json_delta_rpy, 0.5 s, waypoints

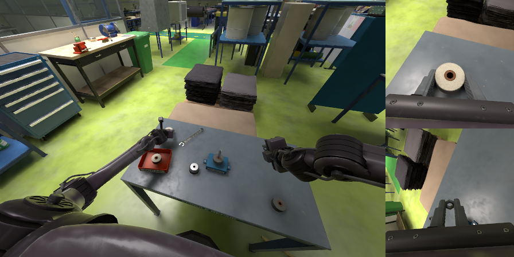R 521 -181 205, 72 7 -69, -58 -47 -66, 15. L 653 348 19, 77 16 -61, 20 -98 0, 52. Base. Camera 133 23 647, 67 20 -72, 29 -96 0

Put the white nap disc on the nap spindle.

{"right": {"position": {"x": 0.2, "y": 0.0, "z": -0.1}, "rotation": {"roll": 0.1, "pitch": 0.0, "yaw": 0.0}, "grip": 0.00}, "left": {"position": {"x": -9.6, "y": -23.7, "z": 52.6}, "rotation": {"roll": -0.1, "pitch": 0.0, "yaw": -6.2}, "grip": 0.41}, "base": {"forward": -0.2, "left": -0.1, "turn_left": 0.0}}
